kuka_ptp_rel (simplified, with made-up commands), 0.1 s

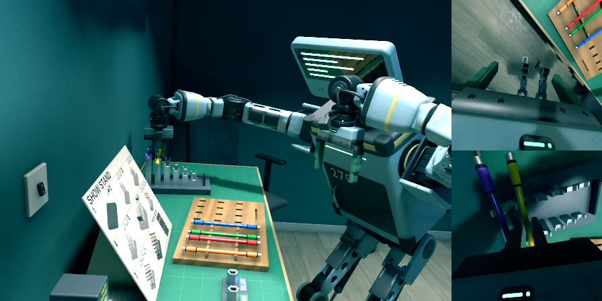R joints 133 58 -102 54 -89 95 -69, 563 -593 130, -5 -8 -100, -90 44 1, 21. L joints 152 42 -88 114 121 -101 76, 398 169 289, 0 0 -100, 0 -100 0, 110. Torso joints 352. Base. Camera 1175 856 601, -52 -81 -27, -85 52 6

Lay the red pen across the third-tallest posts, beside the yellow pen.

R: PTP_REL {A1 1.46, A2 -0.40, A3 0.37, A4 -0.60, A5 -0.33, A6 1.79, A7 -0.35}
